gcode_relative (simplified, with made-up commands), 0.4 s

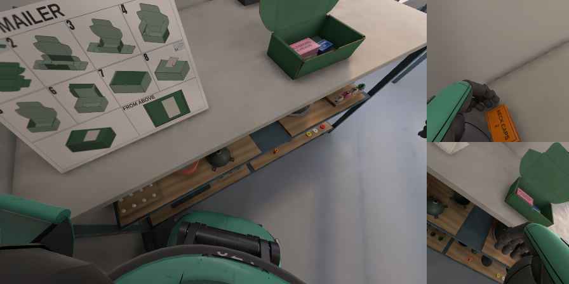R 358 -322 916, -1 0 -100, 82 57 -1, 63, tips 15 8 124, 21 86 126, 4 86 125, -13 86 122, -27 88 109. L 609 706 802, 24 -11 -97, -78 -62 -12, 82, tips 15 1 125, 21 -96 126, 4 -96 125, -13 -97 121, -28 -99 105. Base. Head 12 48. Camera 182 17 1162, 44 14 -89, 20 -98 -5

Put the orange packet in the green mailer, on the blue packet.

T2 G91 G1 X0.0 Y0.0 Z0.0 A0.0 B0.0 C0.0 S70.2
T2 M100 (thumb) 0.0 -3.2 0.3
T2 M100 (index) -0.1 7.9 -0.3
T2 M100 (middle) 0.1 7.7 0.0
T2 M100 (ring) 0.1 6.8 0.0
T2 M100 (little) 0.2 5.7 2.2
